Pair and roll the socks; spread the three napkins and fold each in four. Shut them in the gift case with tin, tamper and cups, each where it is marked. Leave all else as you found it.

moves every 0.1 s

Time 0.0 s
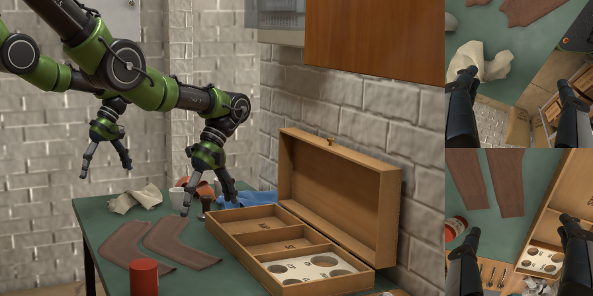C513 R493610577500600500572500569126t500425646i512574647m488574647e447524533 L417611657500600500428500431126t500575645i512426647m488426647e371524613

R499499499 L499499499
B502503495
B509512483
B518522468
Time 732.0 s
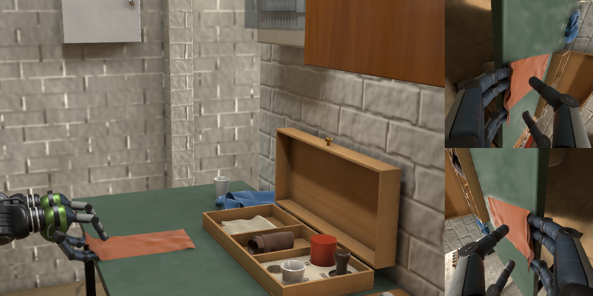C513 R424638581572561531443579478032t500475645i512524647m488524647e356562496 L416638603575561525557421522032t500525645i512476647m488476646e303561607

hold
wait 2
R499501500500500502500t500504500i500495500m500496500 L499501499500500502500t500496500i500504500m500504500
R498502500499500504500t500505500m500495500 L498503499499500504500i500505500
R498503499498501506500i500495500m500495500 L498503499498500506500t500495500i500505500m500504500
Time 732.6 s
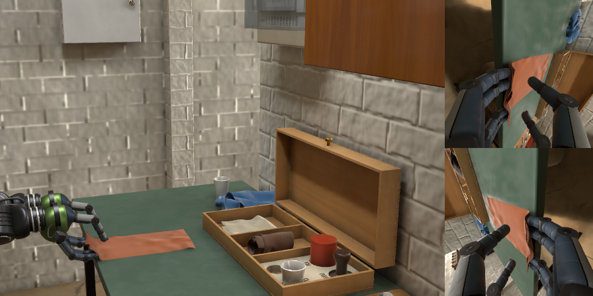C513 R424638581571563531441578477026t500478645i512521647m488521647e356562496 L416638603574563525559422523027t500523645i512478647m488479646e303561607

R498503499497501507500t500505500i500495500m500495500 L498503500497500507500t500495500i500505500m500504500
R499503499497500508500t500505500i500495500m500495500 L498503499497500508500t500496500i500505500m500504500
R498503499497500508500t500505500i500495500m500495500 L498503499497500508500t500496500i500505500m500504500
R498502499497500507500t500505500i500495500m500495500 L498503499497500507500t500496500i500505500m500504500
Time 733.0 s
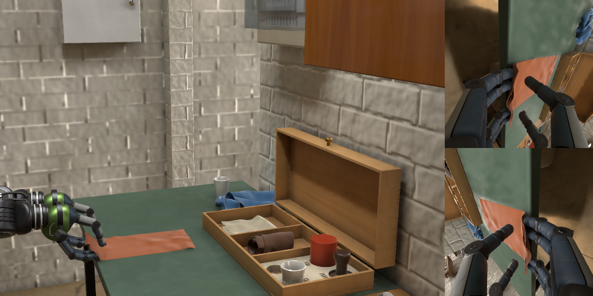C513 R424640581566570529435571475015t500483645i512516647m488516647e355562494 L415640603568570522565429525017t500518645i512484647m488483646e301561607

R497502499498500506500t500505500i500495500m500495500 L498502498498500506500t500496500i500505500m500504500
R498501499498500505500t500505500i500495500m500495500 L497501499498500505500t500496500i500505500m500504500
R498502499499500504500t500505500i500494500m500495500 L497501499499500504500t500496500i500505500m500504500
R498501499499500503500t500505500i500494500m500495500 L498501499499500503500t500496500i500505500m500504500
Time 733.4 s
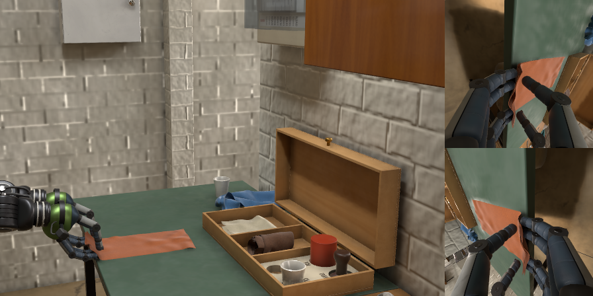C513 R423641581561575527430567474004t500489645i512510647m488510647e355562493 L415641602563575521570434527008t500513645i512490647m488487646e300561608

R498501499499500503500t500505500i500494500m500495500 L499501499499500503500t500496500i500506500m500504500
Rt500505500i500494500m500495500 Lt500496500i500506500m500505500
Rt500505500i500494500m500494500 Lt500495500i500506500m500505500
Rt500506499i500493499m500493499 Lt500495500i500506499m500505500
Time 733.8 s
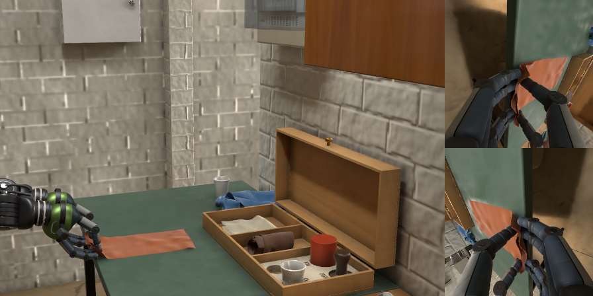C513 R423641581559576526428564473000t500492647i512506648m488507648e355562493 L415641602561576520571436527000t500509646i512495647m488492647e300561607

Rt500507497i500493497m500494498 Lt500495500i500505499m500505500
Rt500517492i500485493m500487494 Lt500498500m500506500
Rt500525485i500479488m500480489 Lt500499499m500507499
Rt500528483i500477487m500478488 Lt500491496i500508497m500506497
Lt500482491i500514493m500512493
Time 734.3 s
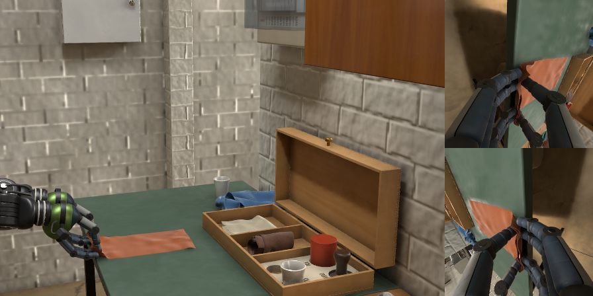C513 R423641581559576526428564473000t500493646i512505648m488505648e355562493 L415641602561577520571436527000t500509646i512496648m488495647e300561607

Lt500474486i500520489m500518490
Lt500473484i500522488m500519489
hold
R500498500 L500497500
R503492500 L502492501
R506484501 L505484503
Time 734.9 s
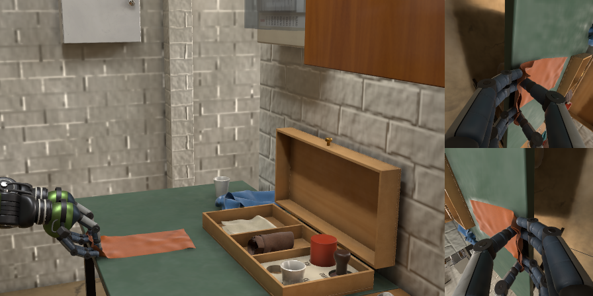C513 R423640581559576526428564473000t500493646i512505648m488505648e355562493 L415640602561577520572436527000t500507646i512497647m488496647e300560607

R510475503 L509474505
R513467504499499501500 L512467506499501500500
R515463505 L514462506499501501500
R516461505499500502500 L515461506499500502500
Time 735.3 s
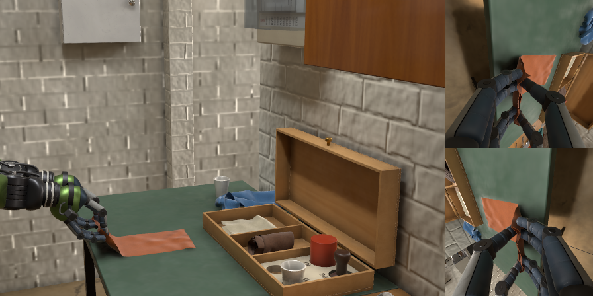C513 R428629583558577526428563472000t500493646i512505648m488505648e353562490 L419629604561577519572437527000t500507646i512497647m488496647e297560607

R516461506 L516460506
R517461506499500502500 L517461507500500502500
R518461506499500502500 L518461507499500502500
R519461506499500503500 L519461507499500503500
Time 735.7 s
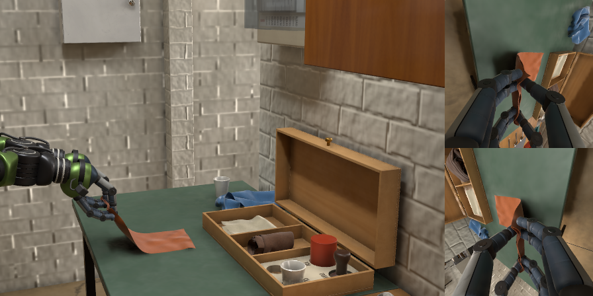C513 R434616585556579525426561471000t500493646i512505648m488505648e353562490 L425616607558579518574439528000t500507646i512497647m488496647e297560606

R520462506499500503500 L520462507499500504500
R520463506499500504500 L520462507499500504500
R521463506498500504500 L521463507498500504500
R521463506498500504500 L521463506498500504500
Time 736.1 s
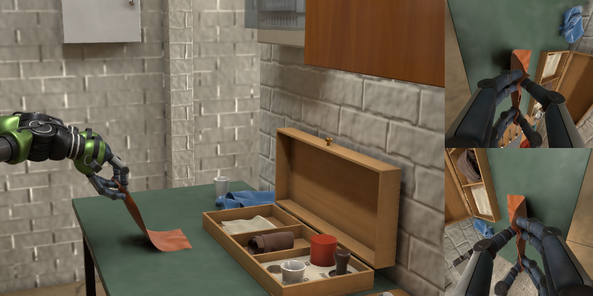C513 R441604587552582524423557470000t500493646i512505648m488505648e354562494 L432604609555582517577443529000t500507646i512497647m488496647e302561604

R521463506498500504500 L520463506498500504500
R521463505498500505500 L520462505498500505500
R521462504498500506500 L521462504498500506500
R521462503497500507500 L521462503498500508500
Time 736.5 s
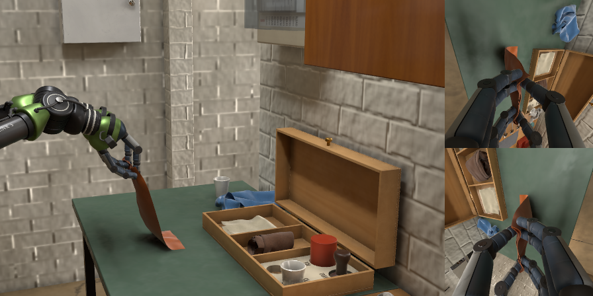C513 R448592589546586522420551469000t500493646i512505648m488505648e358562500 L440592611549586515580448531000t500507646i512497647m488496647e311562602

R521462501497500508500 L521462502497500509500
R521462500496500509500 L521462500497500509500
R521462498496500509500 L521462499496500509500
R521462496496500509500t500526484 L520462497497500509500
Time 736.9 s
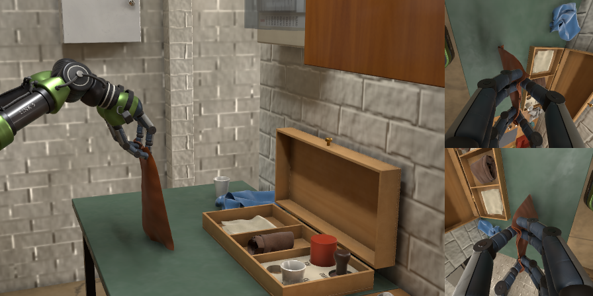C513 R455579589537591518415541467000t500493646i512505648m488505648e365561509 L447579611540591511585458533000t500507646i512497647m488496647e325562602

R520461494497500508500 L519461495497500509500
R518463492497500508500 L518463493497500508500
R515469492498500506500 L514469492497500506500
R510477493498500505500 L510477493498500505500
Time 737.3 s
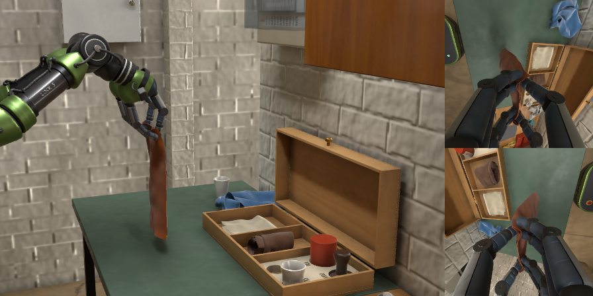C513 R461568587529594515412533466000t500493646i512505648m488505648e374559516 L453568609532594508588467534000t500507646i512497647m488496647e340559601

R505486495 L505486496
hold
hold
hold
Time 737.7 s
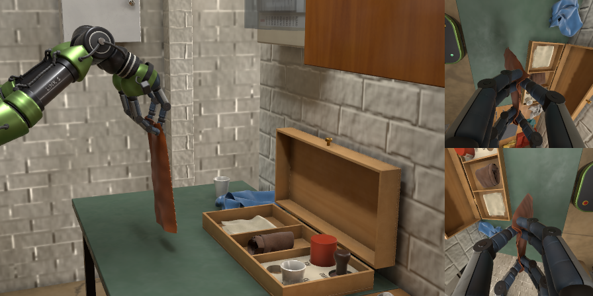C513 R462566586527595515411531465000t500493646i512505648m488505648e376558518 L454565608530595508589469534000t500507646i512497647m488496647e345558601

hold
hold
hold
hold
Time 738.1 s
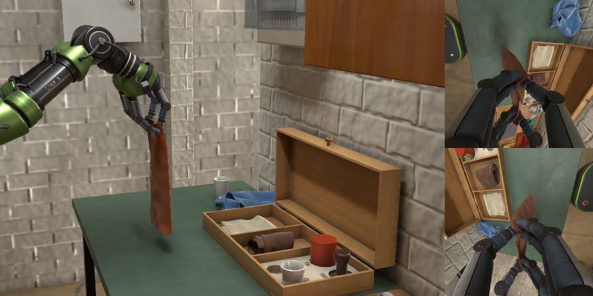C513 R462566586527595514411531465000t500493646i512505648m488505648e377558518 L454565608530595508589469534000t500507646i512497647m488496647e345558601

hold
hold
hold
hold
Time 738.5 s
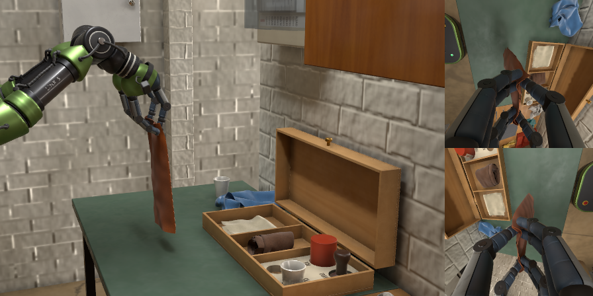C513 R462566586527595514411531465000t500493646i512505648m488505648e377558518 L454565608530595508589469534000t500507646i512497647m488496647e345558601

hold
hold
hold
hold
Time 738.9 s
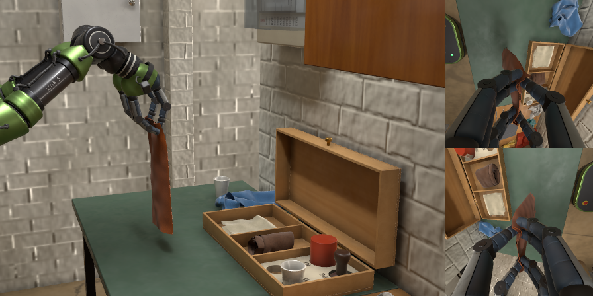C513 R462566586527595514411531465000t500493646i512505648m488505648e377558518 L454565608530595508589469534000t500507646i512497647m488496647e345558601

hold
hold
B502500500
B509500500
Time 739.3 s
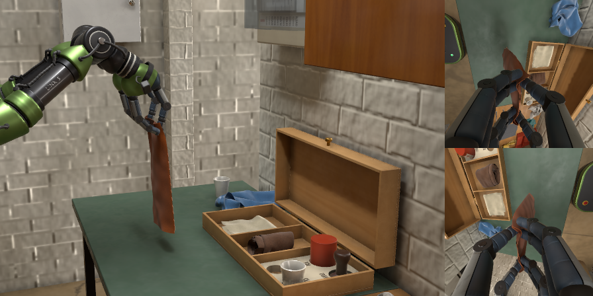C513 R463565586528595515411531465000t500493646i512505648m488505648e377558518 L454565608530595508589469534000t500507646i512497647m488496647e345558601

B520500500
B531500500
L504503502 B539500500
B545500501
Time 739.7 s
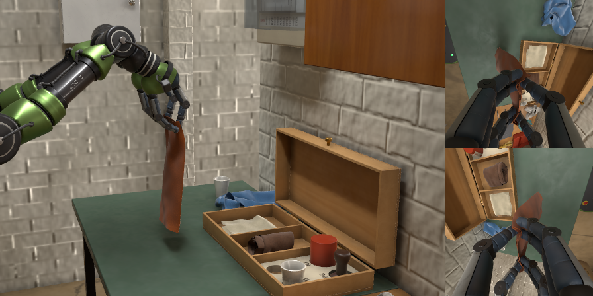C513 R476565591528595515411531465000t500493646i512505648m488505648e388558523 L468565613530595508589469534000t500507646i512497647m488496647e357558605

B548500501
B548500500
B544500500
B538500500
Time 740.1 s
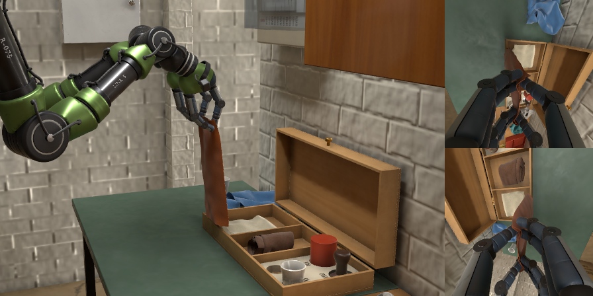C513 R496566599527595514411531465000t500493646i512505648m488505648e408558530 L488566621530595508589469534000t500507646i512497647m488496647e376558613

B530500500
B520500500
B509500500
hold
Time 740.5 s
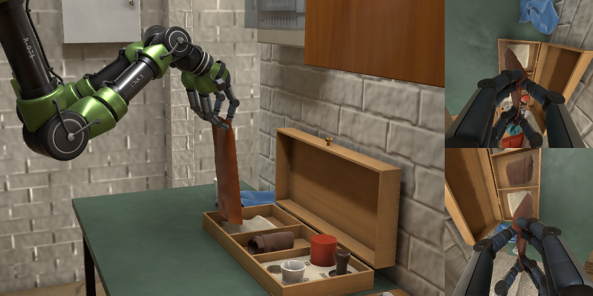C513 R503566602527595514411531465000t500493646i512505648m488505648e416558533 L494566623530595508589469534000t500507646i512497647m488496647e384558616

hold
hold
hold
hold
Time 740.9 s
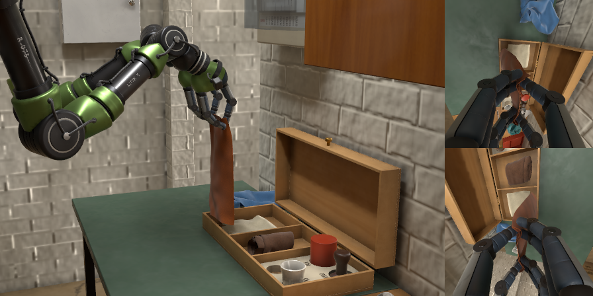C513 R502565601528595515411531465000t500493646i512505648m488505648e416558533 L493565623530595508589469534000t500507646i512497647m488496647e384558616

hold
hold
hold
hold
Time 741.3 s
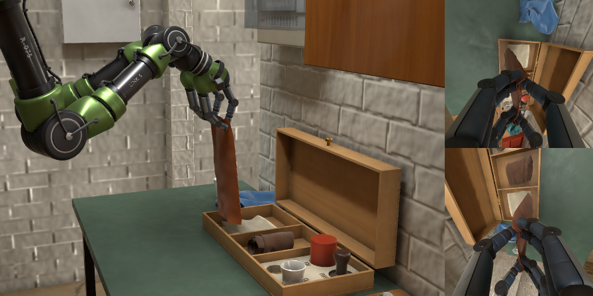C513 R502566601527595515411531465000t500493646i512505648m488505648e416558533 L494566623530595508589469534000t500507646i512497647m488496647e385558616

hold
hold
hold
hold
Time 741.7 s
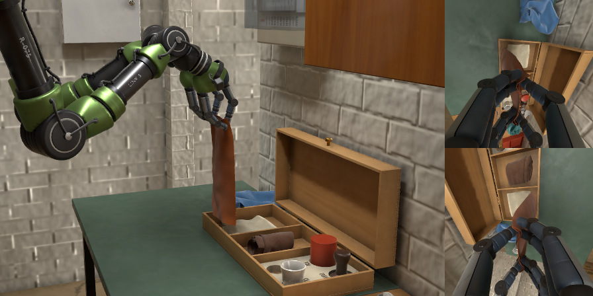C513 R502566601527595515411531465000t500493646i512505648m488505648e416558533 L494566623530595508589469534000t500507646i512497647m488496647e385558616

hold
hold
hold
hold
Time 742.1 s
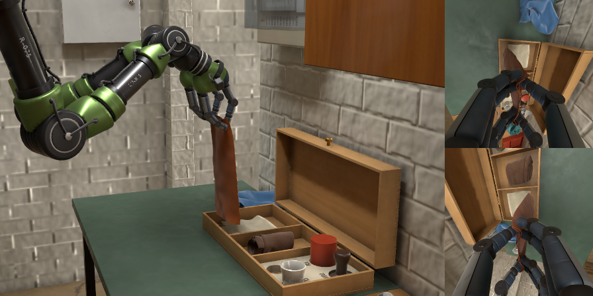C513 R502566601527595515411531465000t500493646i512505648m488505648e416558533 L494566623530595508589469534000t500507646i512497647m488496647e385558616

hold
hold
hold
hold
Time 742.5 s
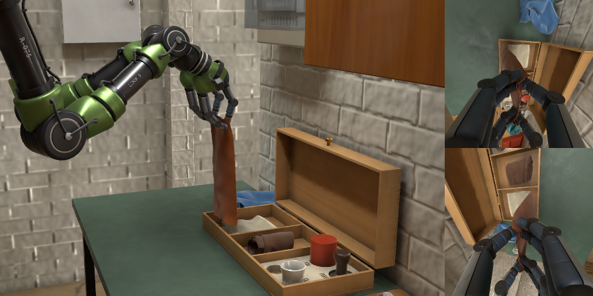C513 R502566601527595515411531465000t500493646i512505648m488505648e416558533 L494566623530595508589469534000t500507646i512497647m488496647e385558616

hold
hold
hold
hold
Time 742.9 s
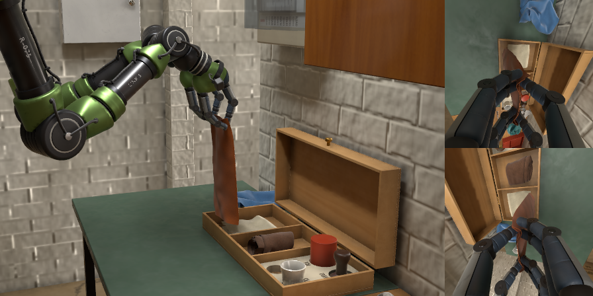C513 R502566601527595515411531465000t500493646i512505648m488505648e416558533 L494566623530595508589469534000t500507646i512497647m488496647e385558616

R502502500 L502502500
R506504501 L506504502
R511509503 L510509503
R514512504500501500500 L514512505
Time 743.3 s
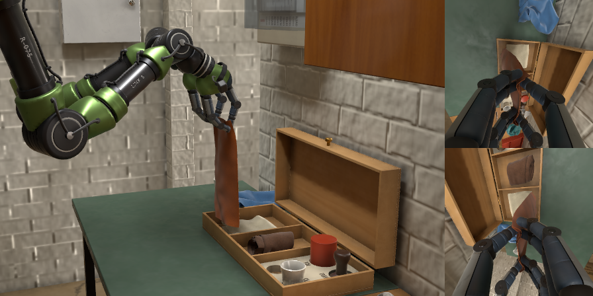C513 R505568602527595514411531466000t500493646i512505648m488505648e417558534 L496568624530595508589469534000t500507646i512497647m488496647e386558616

R514516505 L515516505
R514518505 L514518506
R514519505 L514518506
R515517506 L515517506
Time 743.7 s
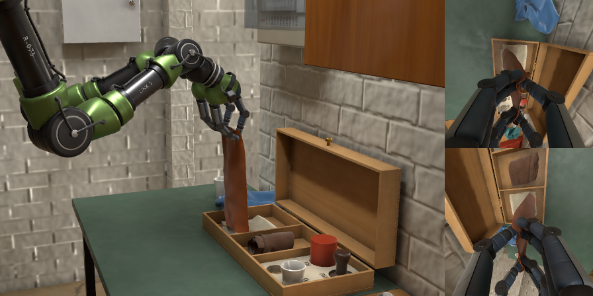C513 R510574604527595514411530466000t500493646i512505648m488505648e419557535 L502574626530595508589469534000t500507646i512497647m488496647e388557616

R517515506 L517515507
R518513506 L518513507
R519513507 L518513507
R518514507500500499500 L518514507
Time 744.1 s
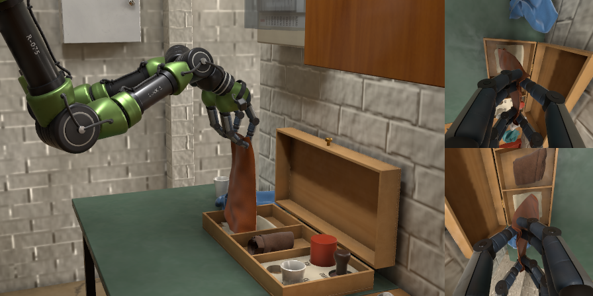C513 R516579606527595514411530466000t500493646i512505648m488505648e423556537 L508579628530595508589469534000t500507646i512497647m488496647e392556617

R517515507 L517514507
R517515506 L516515507501500499500
R517515506501500498500 L516515507
R516516505 L516516507
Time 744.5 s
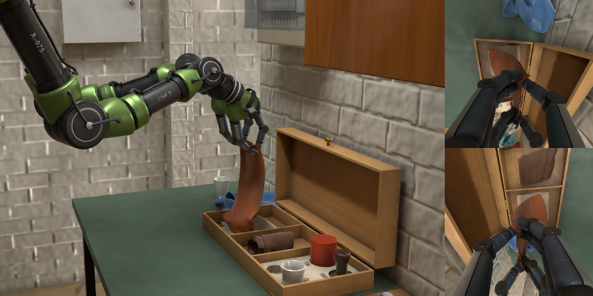C513 R523584609528595514411531466000t500493646i512505648m488505648e426554539 L514584631530595508589469534000t500507646i512497647m488496647e396554618

R516517506 L516517506500500499500
R516517506 L516517506500500498500
R515517506501500499500 L515517506
R515517506 L515517506
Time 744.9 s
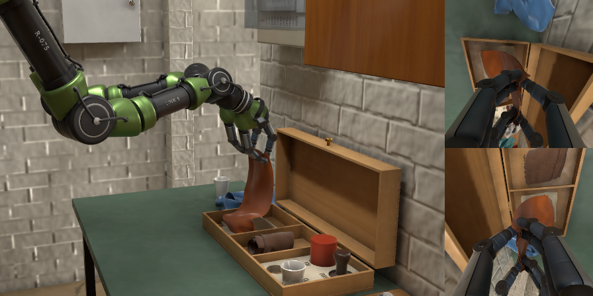C513 R528590611529595515412532466000t500493646i512505648m488505648e430552541 L520591633532595508588468534000t500507646i512497647m488496647e400552619

R515517505 L515517506
R515517505500500499500 L514517506501500499500
R515517505500500498500 L515517506
R515518505 L515517506
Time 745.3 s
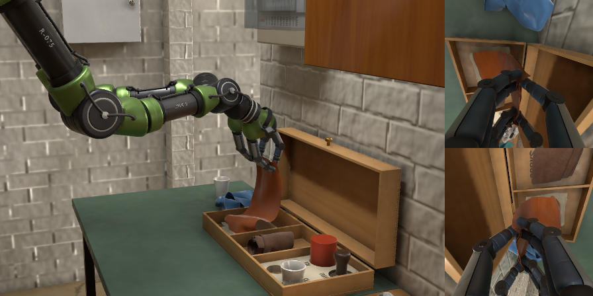C513 R534597613530594515412533466000t500493646i512505648m488505648e433549544 L526597635532594509588467534000t500507646i512497647m488496647e404550619

R515517505 L515517506500500499500
R515517505 L514517506
R515517506 L514517506500500499500
R514517506 L514517506
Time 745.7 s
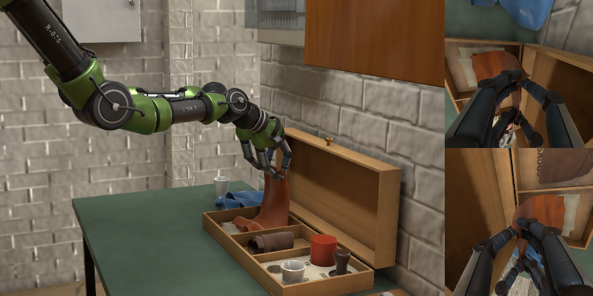C513 R540603615531594515412534466000t500493646i512505648m488505648e438546547 L531603637533594509588466534000t500507646i512497647m488496647e410546620

R512514505501500500500 L513514505
R509510503 L509510504
R505505501 L505505502
hold
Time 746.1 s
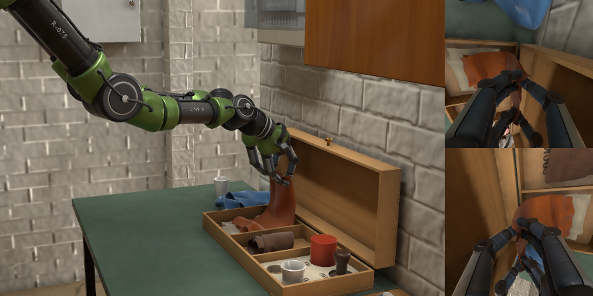C513 R543607617531594516412534466000t500493646i512505648m488505648e443542550 L535607638533594509588466534000t500507646i512497647m488496647e415542621

R499500499
hold
hold
hold
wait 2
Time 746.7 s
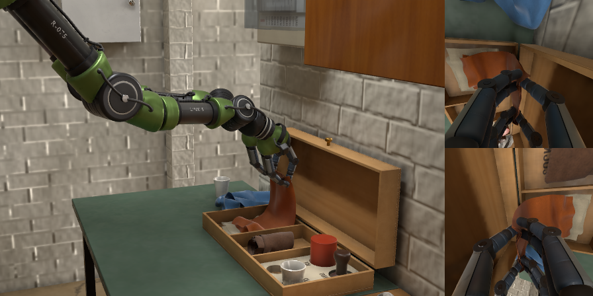C513 R543607617531594516412534467000t500493646i512505648m488505648e443542550 L535607638533594509588466534000t500507646i512497647m488496647e416542621

R499498499
L498498500
hold
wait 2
R495495498 L495495499
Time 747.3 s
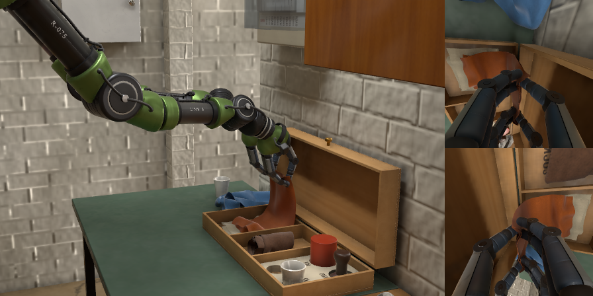C513 R543607617531594516412534467000t500493646i512505648m488505648e443542550 L534607638533594509588466534000t500507646i512497647m488496647e416542621

R492491497 L491491498
R486485495 L486485496
R482480493 L482480494
R479478492 L479478493
